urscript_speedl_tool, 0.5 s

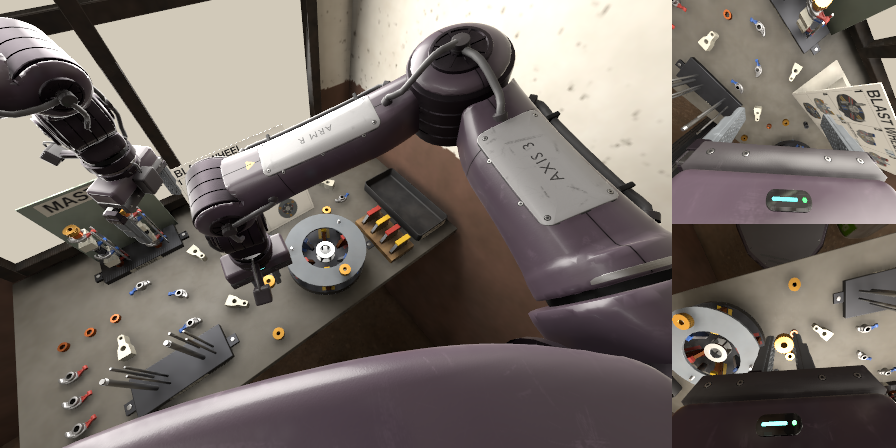R -139 534 220, 0 100 1, -89 1 -46, 26. L -345 429 319, 0 100 0, 14 0 99, 110. Base. Camera 1478, 0 83 56, 100 0 0

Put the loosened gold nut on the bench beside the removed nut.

speedl(in_tool([0.033, 0.028, 0.142, 0.00, 0.00, 0.86]), a=5) # right
rq_move(255) # right
speedl(in_tool([0.000, 0.000, 0.000, 0.00, 0.00, 0.00]), a=5) # left
rq_move(0) # left
set_base([0.000, 0.000, 0.000])
